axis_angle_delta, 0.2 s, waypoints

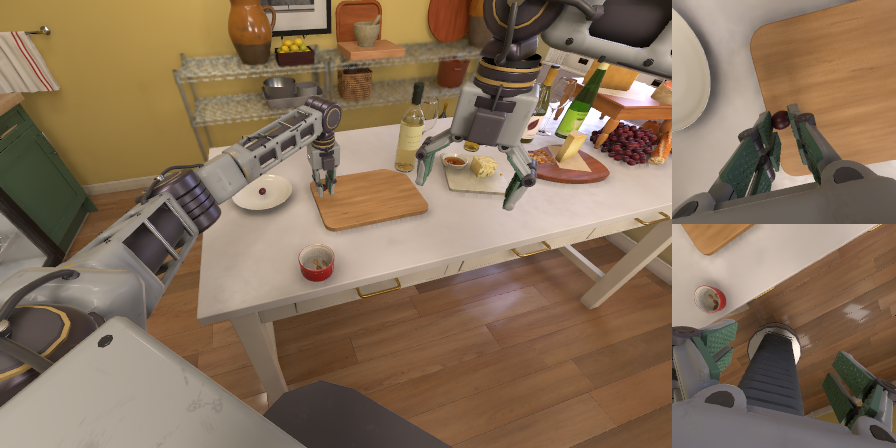R 506 44 1234, 0 0 -100, 0 -100 0, 112. L 716 423 976, 4 3 -100, 76 -65 1, 21. Camera 101 42 1490, 64 36 -68, 48 -88 0

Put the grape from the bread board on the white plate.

right position: 0.0 0.0 0.0; rotation: 0.31 -0.95 -0.07 0.1
left position: -2.4 4.9 -0.2; rotation: -0.83 0.56 -0.04 1.2; gripper: 1.7
